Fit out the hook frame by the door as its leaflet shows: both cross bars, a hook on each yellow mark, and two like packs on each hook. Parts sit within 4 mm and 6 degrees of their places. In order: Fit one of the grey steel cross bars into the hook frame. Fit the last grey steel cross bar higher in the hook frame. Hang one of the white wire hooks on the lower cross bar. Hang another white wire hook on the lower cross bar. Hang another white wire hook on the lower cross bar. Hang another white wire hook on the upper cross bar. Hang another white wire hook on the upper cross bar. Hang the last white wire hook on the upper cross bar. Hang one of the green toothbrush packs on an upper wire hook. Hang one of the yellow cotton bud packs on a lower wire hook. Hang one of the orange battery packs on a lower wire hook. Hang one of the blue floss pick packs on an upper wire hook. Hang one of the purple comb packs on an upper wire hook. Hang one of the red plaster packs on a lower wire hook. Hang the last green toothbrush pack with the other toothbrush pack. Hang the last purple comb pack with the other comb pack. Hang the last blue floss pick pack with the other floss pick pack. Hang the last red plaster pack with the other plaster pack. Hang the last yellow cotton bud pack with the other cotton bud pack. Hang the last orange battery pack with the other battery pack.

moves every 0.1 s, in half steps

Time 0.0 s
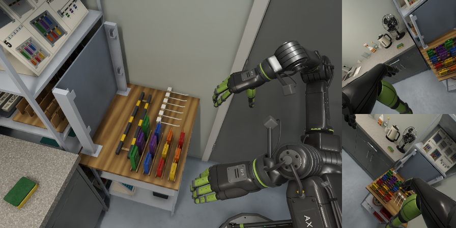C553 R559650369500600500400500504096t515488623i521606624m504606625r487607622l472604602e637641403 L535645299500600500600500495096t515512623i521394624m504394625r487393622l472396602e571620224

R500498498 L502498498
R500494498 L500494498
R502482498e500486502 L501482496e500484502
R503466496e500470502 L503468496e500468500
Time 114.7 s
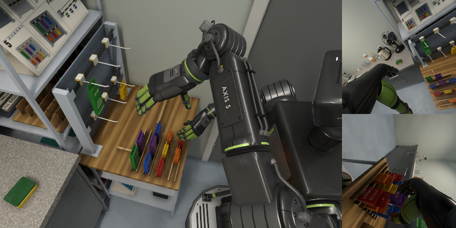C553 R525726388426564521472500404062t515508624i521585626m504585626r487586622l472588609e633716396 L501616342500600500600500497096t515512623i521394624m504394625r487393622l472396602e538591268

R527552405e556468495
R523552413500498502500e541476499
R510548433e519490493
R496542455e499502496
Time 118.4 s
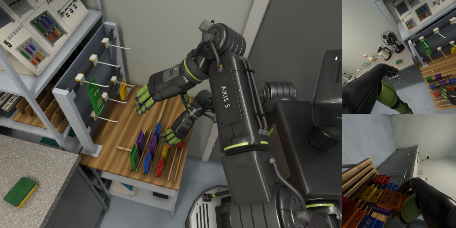C553 R505712379437576517474500403047t515516624i521578625m504578625r488571622l472574609e594721408 L500616343500600500600500497096t515512623i521394624m504394625r487393622l472396602e538591269

R423430531498500489500e367464532
R417444532499500494500e389460521
R409454535e404458514
R409472531500500502500e428464506
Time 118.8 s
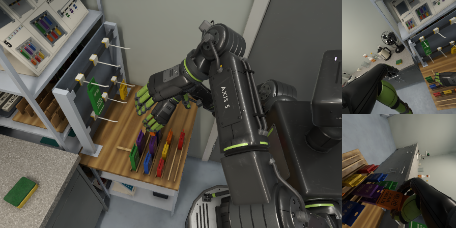C553 R487700386442580516474500403047t515516624i521578625m504578625r488571622l472574609e568712414 L501616342500600500600500497096t515512623i521394624m504394625r487393622l472396602e538591268

R412494529501500506500e451474500
R420526527504500513500t500517497e479494492
R433560521505500517500
R449584515506500521500
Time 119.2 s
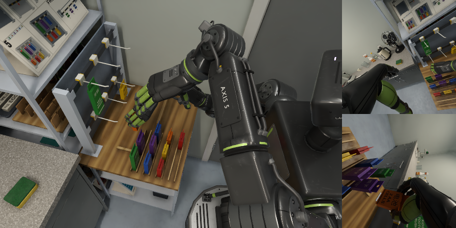C553 R469705393437576517474500403047t515516624i521578625m504578625r488571622l472574609e562710413 L500616342500600500600500497096t515512623i521394624m504394625r487393622l472396602e538591268

R459594511506500523500
R462588510505500519500
R459570511505500515500
R464542508504500511500
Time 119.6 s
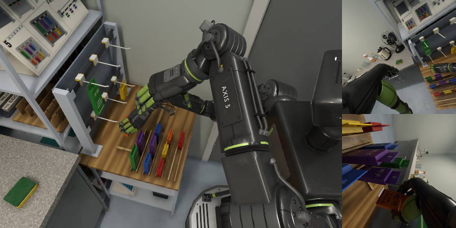C553 R459722396428566519474500403047t514516624i521578625m504578625r488571622l472574609e567714409 L501616342500600500600500497096t515512623i521394624m504394625r487393622l472396602e538591268

R473518505e486500485
R486504502
R496498499
hold
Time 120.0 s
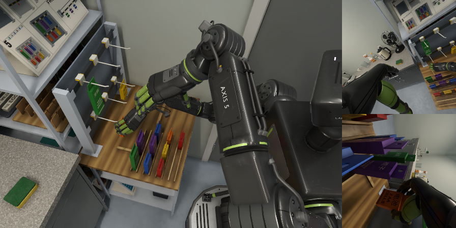C553 R454725397426564520474500403047t514516624i521578625m504578625r488571622l472574609e565714407 L500616342500600500600500497096t515512623i521394624m504394625r487393622l472396602e538591268

hold
hold
R496498497500500502500
R490496498498502502500
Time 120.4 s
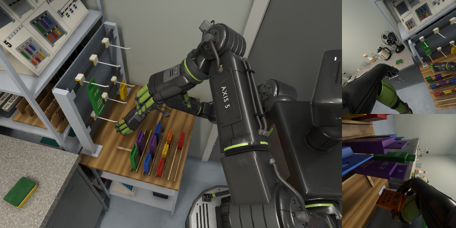C553 R454725397426564520474500403047t514516624i521578625m504578625r488571622l472574609e564714407 L501616342500600500600500497096t515512623i521394624m504394625r487393622l472396602e538591268

R484494499
R479496502
R475502506
R472504507
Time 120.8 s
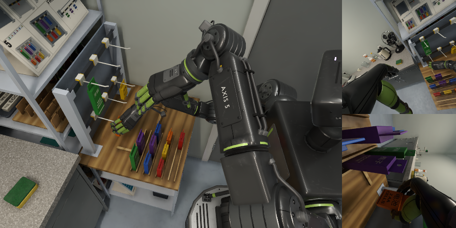C553 R450725397426564520473498404047t514516624i521578625m504578625r488571622l472574609e560712407 L501616342500600500600500497096t515512623i521394624m504394625r487393622l472396602e538591268

R468502509
R464498508
R460494509
R460494509
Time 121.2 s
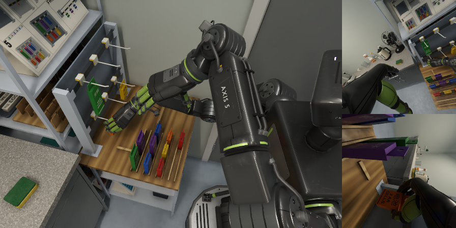C553 R441726400426564520473498404047t514516624i521578625m504578625r488571622l472574609e553708406 L501616342500600500600500497096t515512623i521394624m504394625r487393622l472396602e538591268

R466494508
R475494506
R483496503
R490498500
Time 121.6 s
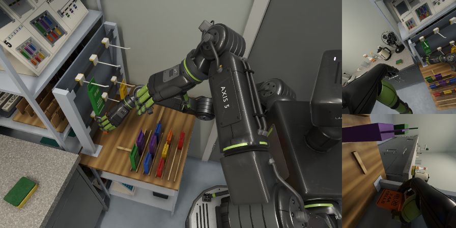C553 R435725402426564520473498404047t514516624i521578625m504578625r488571622l472574609e547703406 L500616342500600500600500497096t515512623i521394624m504394625r487393622l472396602e538591268

R496500499
hold
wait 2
Rt500508499i500494499m500497499
R502496498500500498500t499500500i500499500m500499500
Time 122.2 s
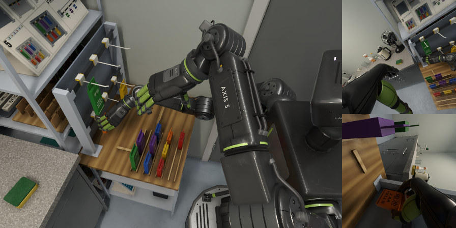C553 R433726402426564520473498404047t514516624i521578625m504578625r488571622l472574609e546703405 L501616342500600500600500497096t515512623i521394624m504394625r487393622l472396602e538591268

R502496498500500500500t500498500i500502500m500502500r500502500l500502500
R503494496t500496500i500505500m500505500r500505500l500505500
R509492495t501494500i500508500m500508500r500512500l500513500
R515486495i500506500m500505500r500512500l501510500
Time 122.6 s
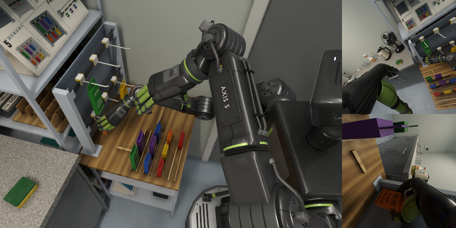C553 R434725402426564520473498404056t514511624i521582625m504583625r488577622l472580609e547703405 L501616342500600500600500497096t515512623i521394624m504394625r487393622l472396602e538591268

R530478491500498502500i500503500r500510500
R543470485499498504500t500499500r500504500l500502500
R561466478497498506500i500499500m500499500
R574464472497496508500t500501500e558538504
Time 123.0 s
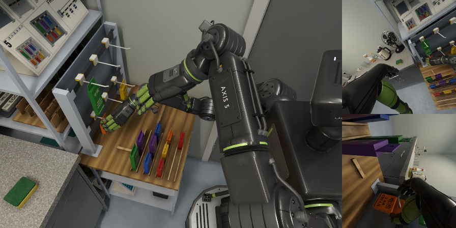C553 R441720400424563519474497403063t515508624i521585625m504585625r487586622l473587609e555708408 L501616342500600500600500497096t515512623i521394624m504394625r487393622l472396602e538591268

R585464466496496511500e569542500
R588464461494494511500e573540499
R591468455494494509500
R588474450497496508500
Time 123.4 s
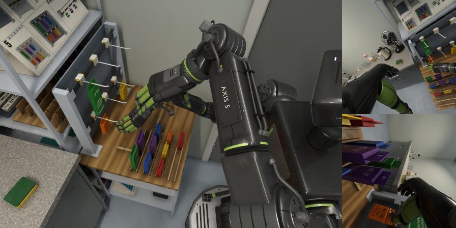C553 R461712391419557513478492403061t515509624i521585625m504585625r487586622l472587609e570716408 L501616342500600500600500497096t515512623i521394624m504394625r487393622l472396602e538591268

R585482442497498504500
R584488437e559524476
R581496433499500496500e553524467
R577506430501502492500e547520464
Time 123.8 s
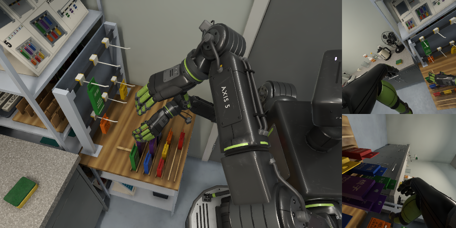C553 R479710378418556512479490403061t515509624i521585625m504585625r487586622l472587609e584722403 L501616342500600500600500497096t515512623i521394624m504394625r487393622l472396602e538591268

R571520429504502487500e541518461
R561530431505504485500e536516456
R546546435503504482500e528510470
R530558444503504482500e520504487
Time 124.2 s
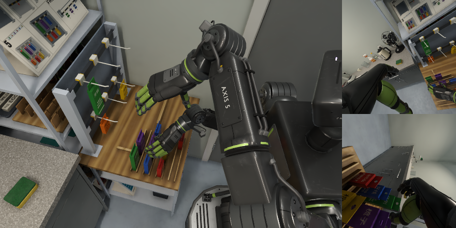C553 R491716366424563515476495403061t515509624i521585625m504585625r487586622l472587609e592725395 L501616342500600500600500497096t515512623i521394624m504394625r487393622l472396602e538591269

R509558461504504487500e508502491
R494552477504502490500e498500502
R488534490501500494500e491496515
R490518500e490494521
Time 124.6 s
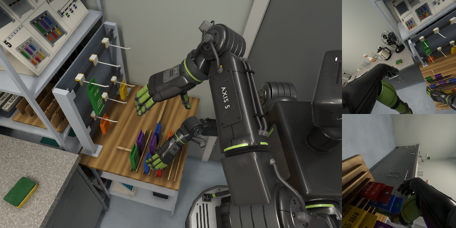C553 R492729358431570519473500404061t515509624i521585625m504585625r487586622l472587609e592725395 L501616342500600500600500497096t515512623i521394624m504394625r487393622l472396602e538591269

R495506503e495496515
R500502500e499500506
Re498500502
hold
